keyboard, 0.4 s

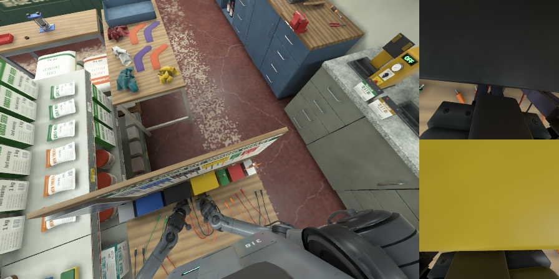R -59 995 -25, -27 92 29, 93 17 32, 11. L -157 994 -59, 3 92 40, 93 -17 32, 11. Base. Camera 1060, 0 93 36, 100 0 0

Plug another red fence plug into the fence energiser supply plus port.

R> d6 f3 s20 k2 q1 l1 x11 L> d10 f4 s22 k3 l1 x11 B 1 0 0.0
